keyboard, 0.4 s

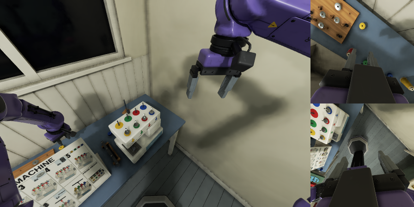R 160 198 261, 0 100 0, 100 0 3, 94. L -556 593 308, -29 96 1, 36 10 93, 36. Base. Camera 1465, 0 68 73, 100 0 0

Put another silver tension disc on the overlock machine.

L> a84 f38 s34 i2 q8 j4
